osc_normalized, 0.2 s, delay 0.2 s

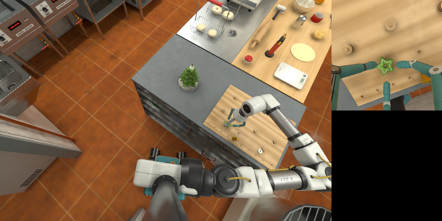R 380 -380 61, 0 0 -100, -99 -12 0, 48, tips 0 -30 200, 26 15 200, -26 15 200. Base. Camera 42 -4 1025, 36 6 -93, 14 -99 -1

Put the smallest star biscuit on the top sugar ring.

[-0.001, 0.000, -0.065, -0.002, 0.014, -0.004, 0.46, 0.000, 0.000, 0.000, 0.000, 0.000, 0.000, 0.000, 0.000, 0.000, 0.000, 0.000, 0.000]
